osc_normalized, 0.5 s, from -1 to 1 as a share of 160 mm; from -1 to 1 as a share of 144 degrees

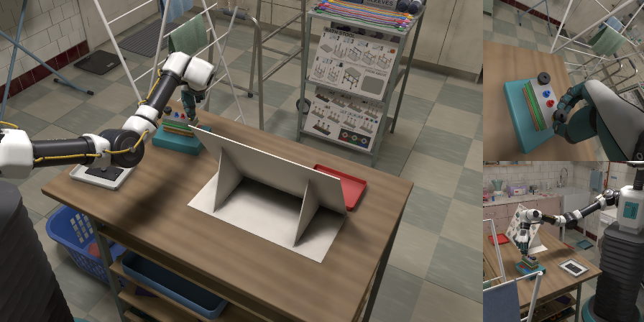R 598 -464 130, -1 -1 -100, 89 45 -1, 20, tips 17 30 124, 23 65 124, 6 65 125, -10 41 57, -21 41 51. Base. Camera -614 -804 993, 75 11 -65, 14 -99 -1

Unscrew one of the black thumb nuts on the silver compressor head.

[0.002, -0.002, 0.011, 0.000, 0.001, -0.030, 0.43, 0.018, -0.081, 0.017, 0.006, 0.042, 0.002, 0.000, 0.049, 0.008, 0.001, -0.001, 0.006, -0.002, -0.007, 0.008, 0.000, 0.000, 0.000]
